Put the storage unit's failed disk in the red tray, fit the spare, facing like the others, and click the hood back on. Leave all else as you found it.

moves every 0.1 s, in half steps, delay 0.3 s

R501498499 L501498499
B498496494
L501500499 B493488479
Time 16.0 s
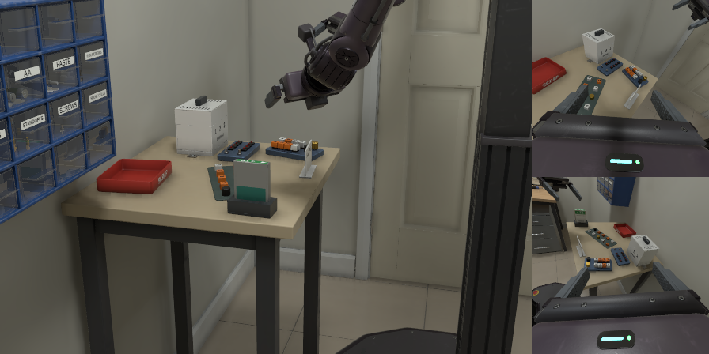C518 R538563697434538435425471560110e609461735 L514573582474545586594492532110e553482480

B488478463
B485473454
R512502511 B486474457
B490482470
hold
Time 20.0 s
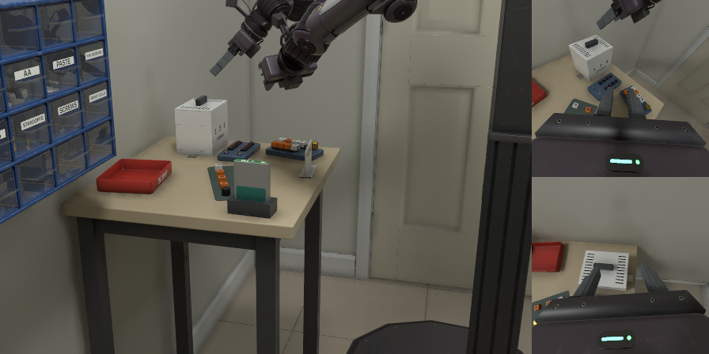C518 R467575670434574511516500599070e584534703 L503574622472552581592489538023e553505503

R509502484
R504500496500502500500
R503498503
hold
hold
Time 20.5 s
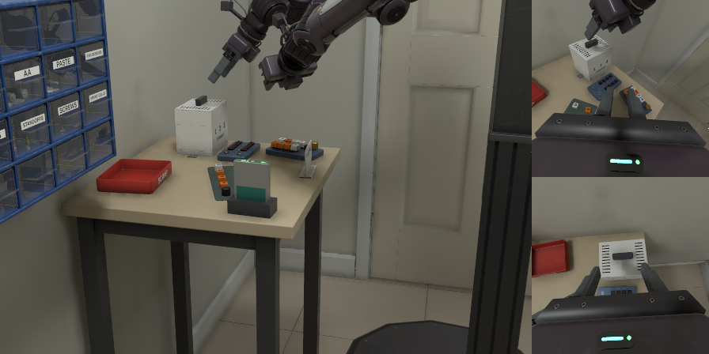C518 R468576660440578517527499596070e580534697 L503574622472552581592489538023e553506503

hold
R504498501 L504498501
R506498503
L504498501
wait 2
R496506504
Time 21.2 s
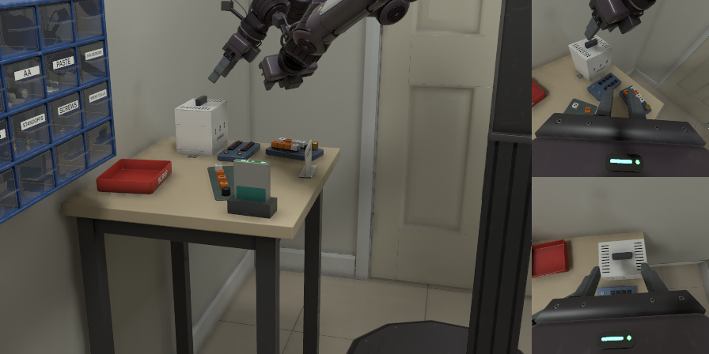C518 R469576661440578517527499596070e580534697 L504574622472552581592489538023e553506503

R488518508
R478534512497500500500e488498484
R468544514e482496478
R465548515
R468542512
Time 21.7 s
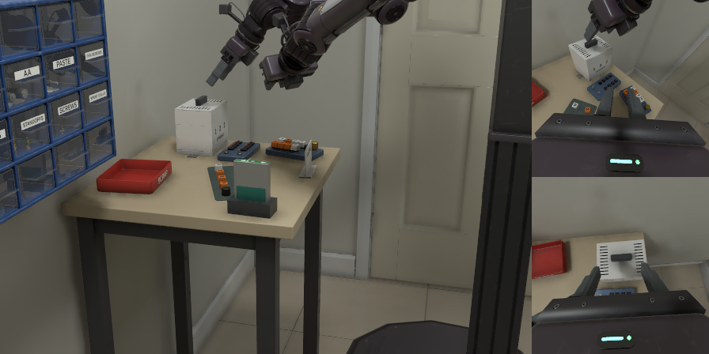C518 R464582663440579516527500596070e578534696 L504574622472552581592489538023e553505503

R476532508
R486520506
R496508504
hold
hold
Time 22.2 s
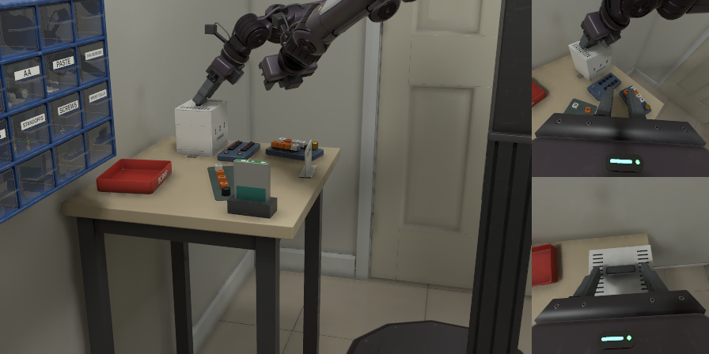C518 R457591665440579516527500596070e572531691 L504574622472552581592489538023e553505503

R503498500500500500460
R501498501500500500460
R501498501500500500460
hold
R503498500500500500460
R503498500500500500490
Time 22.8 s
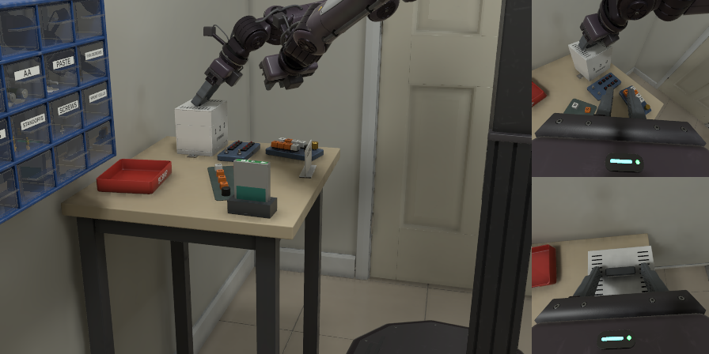C518 R457592665440578516527500596066e572531691 L504574622472552581592489538023e553505503

R503498500500500500490
R503498500500500500490
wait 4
R504486501
R504472501 L501498501
R503450500 L495498512
R504426501 L487496526
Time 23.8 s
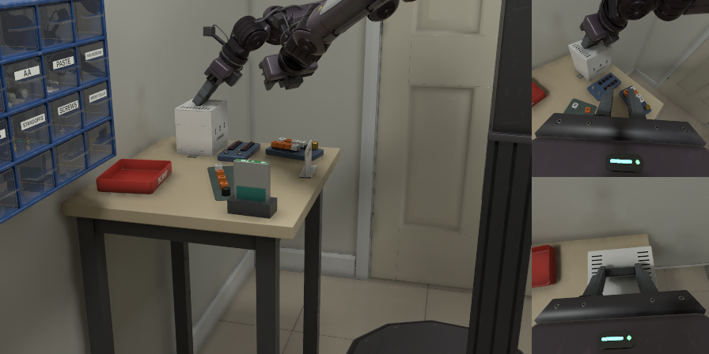C518 R457592665440579516527500596049e572531691 L503574622473552581592489538023e553505503

R510428509 L468498544499498499500
R510428519 L449498562499496499500
R515448540e519510515 L437500573499496499500
R526474561e535516524 L435500576499494499500
R540492579e547516534 L436498577496492499500
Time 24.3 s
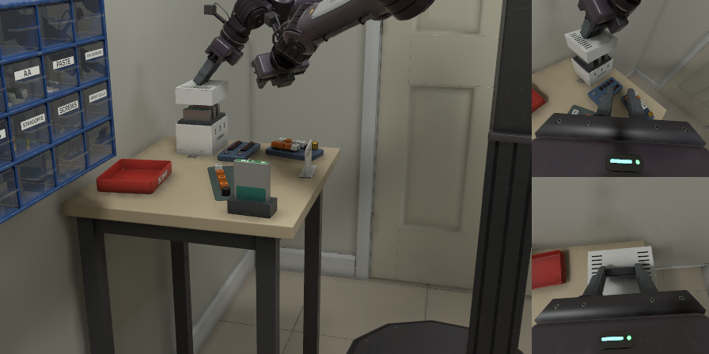C518 R458575666440578516527500596049e574531694 L496574631471553580591489540023e550517511

R546500590e553514537 L439498577496492499500
R549506592e554512535 L439500577496490499500
R547508594e553508531 L436502577494486497500
R546508592e551504530 L435504576493480496500
R546508592e547502529 L439506571491476495500
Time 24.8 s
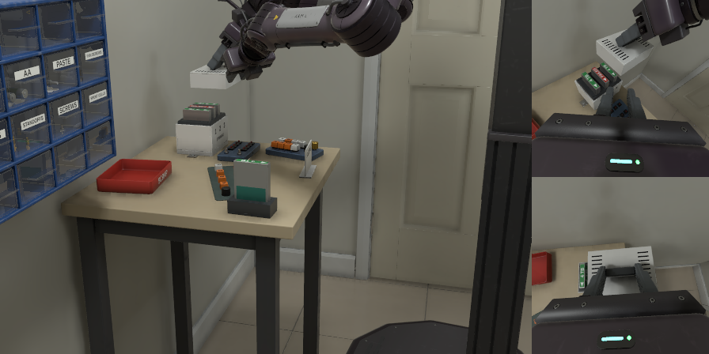C518 R469573691440578516527500596049e587535703 L475574655466556575587489548023e539531534

R544506588e541500526 L449506559490472493500
R540506579e535498521 L461508546488468492500
R531504558 L477508525487466494500
R520500537 L490508508487466494500
R509498516 L504510493488466492500
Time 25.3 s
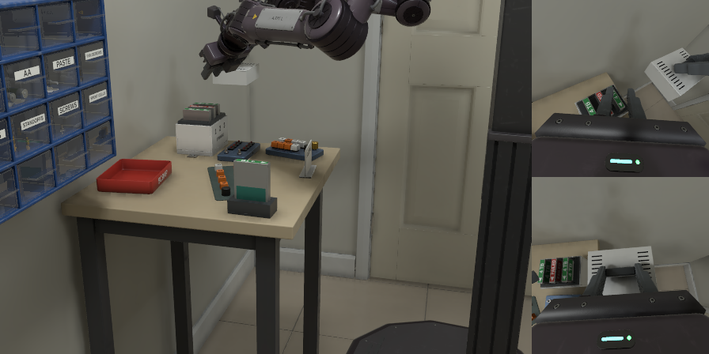C518 R479575713440579516527501596049e601536711 L461576671454564561574489567023e532535560

L512508484488468492500
L520508475487468494500
L525508469488468495500
L532510464490470493500
L533508463490472493500
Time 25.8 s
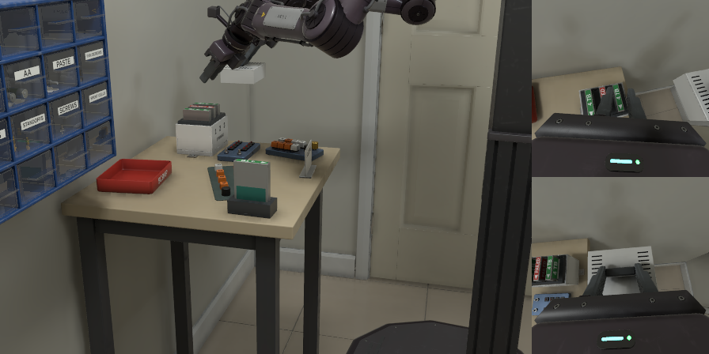C518 R482576718440579516527500596049e603535712 L462579670444574536549494587023e532536568

L525506469491478495500
L516502479494486497500
L508500488
hold
hold
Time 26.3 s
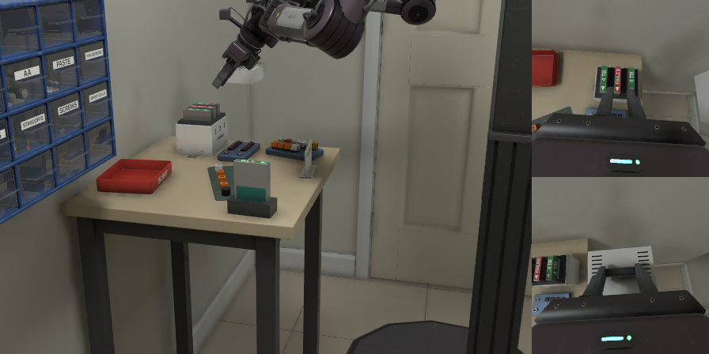C518 R482576718440579516527500596049e603535712 L469581662441579516527500596023e532536567

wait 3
R503496494
hold
R501498496
hold
hold
L494508500501498499500
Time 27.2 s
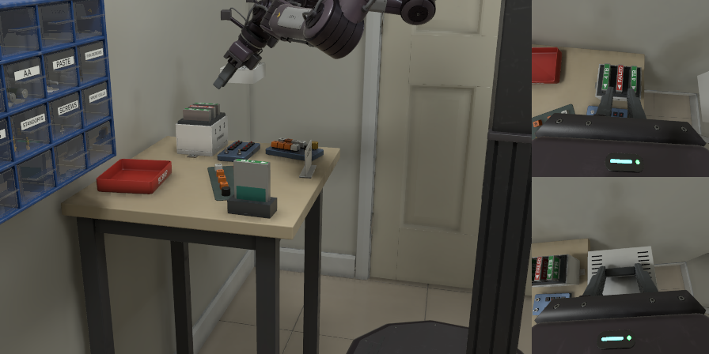C518 R482576718440579516527500596049e603535712 L469581662441579516527500596023e532536567

L486522501
L475538504
L465550506e499498534
L464552508e499498540
L466546507500500500500
L473534506
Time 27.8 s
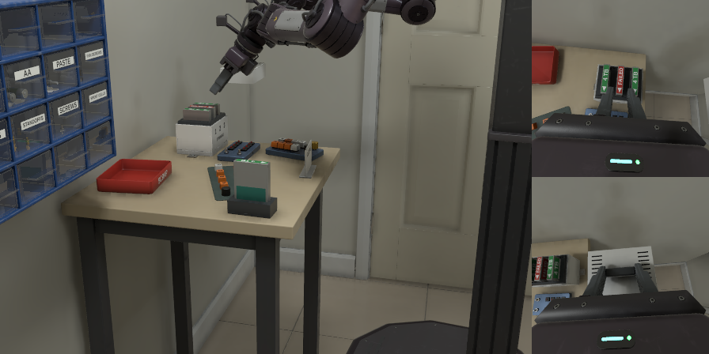C518 R482576718440579516527500596049e603535712 L464590663442580516526500596023e532536571

L483522504
L493510499
hold
hold
L500498497500500500477
